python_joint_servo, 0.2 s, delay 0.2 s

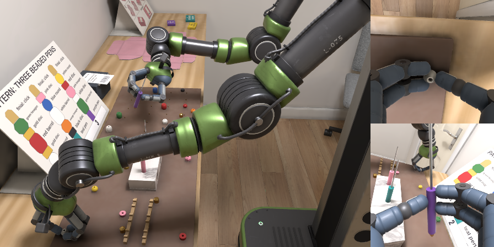R joints -4 18 81 63 -104 -15, 607 33 183, 40 90 -19, 82 -26 51, 7, tips 0 -13 130, 12 12 131, -12 10 130. L joints 16 38 44 17 -43 153, 733 377 12, 2 0 -100, 100 -5 2, 5, tips 0 12 129, 12 -11 131, -12 -10 130. Torso joints 650. Base. Camera 423 858 666, 5 -82 -57, -100 -6 0
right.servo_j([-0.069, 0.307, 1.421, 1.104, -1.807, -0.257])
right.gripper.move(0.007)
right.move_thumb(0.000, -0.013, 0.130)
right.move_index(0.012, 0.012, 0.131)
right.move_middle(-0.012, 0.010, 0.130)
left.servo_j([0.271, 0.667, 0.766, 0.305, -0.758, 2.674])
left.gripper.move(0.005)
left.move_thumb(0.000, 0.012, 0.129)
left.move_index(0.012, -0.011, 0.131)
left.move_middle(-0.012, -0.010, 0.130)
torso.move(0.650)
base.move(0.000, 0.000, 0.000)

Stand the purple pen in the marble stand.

right.servo_j([-0.154, 0.186, 1.236, 1.565, -1.546, -0.159])
right.gripper.move(0.000)
right.move_thumb(0.000, -0.009, 0.128)
right.move_index(0.012, 0.009, 0.130)
right.move_middle(-0.012, 0.008, 0.129)
left.servo_j([0.270, 0.670, 0.759, 0.306, -0.754, 2.673])
left.gripper.move(0.000)
left.move_thumb(0.000, 0.008, 0.127)
left.move_index(0.012, -0.008, 0.129)
left.move_middle(-0.012, -0.008, 0.129)
